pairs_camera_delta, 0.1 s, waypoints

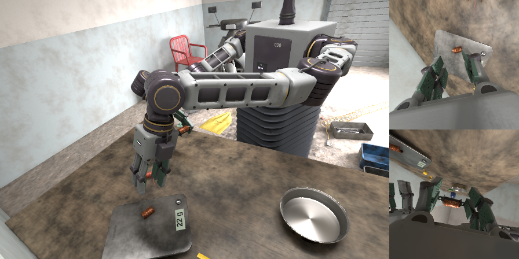R -47 7 675, 60 75 -27, 76 -44 48, 61. L -114 124 501, -23 86 45, 74 -14 66, 43. Camera 1415, -11 -82 -56

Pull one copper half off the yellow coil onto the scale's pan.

R: position x=-2 y=+6 z=+7 rotation rx=+9.4 ry=-6.1 rz=+6.1 grip=-6 | L: position x=+31 y=-52 z=+32 rotation rx=+9.2 ry=+1.6 rz=-1.5 grip=-6
